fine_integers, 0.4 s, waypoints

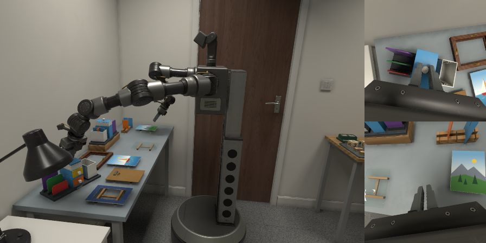R 470 -276 885, 55 15 -82, 26 -97 0, 8. L 720 524 908, 42 -19 -89, -41 -91 0, 16. Base. Camera 91 1504 1397, 8 -96 -28, -100 -9 3
46983,-27647,88546,-28989,-3831,-9150,811,71995,52393,90840,28884,-6205,7071,1646,0,0,0

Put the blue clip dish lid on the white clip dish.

47051,-27688,88467,-28998,-3780,-9118,906,71995,52393,90240,28936,-6145,7016,0,20,0,7
